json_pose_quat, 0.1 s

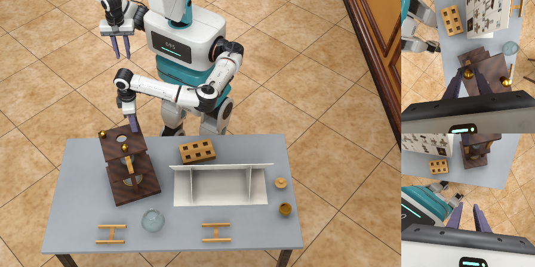R 291 -140 505, 0 0 -100, 56 -83 0, 32. L 474 38 355, 0 0 -100, 76 65 0, 40. Base. Camera 1207 873 1655, -51 -35 -79, -55 84 -2
{"right": {"position": [0.291, -0.140, 0.505], "rotation": [0.000, 0.956, 0.293, 0.000], "gripper": 0.032}, "left": {"position": [0.474, 0.038, 0.355], "rotation": [0.000, -0.417, -0.909, -0.001], "gripper": 0.040}, "base": [0.000, 0.000, 0.000]}

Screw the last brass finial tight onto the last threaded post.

{"left": {"position": [0.475, 0.039, 0.353], "rotation": [0.001, -0.210, -0.978, -0.001]}}
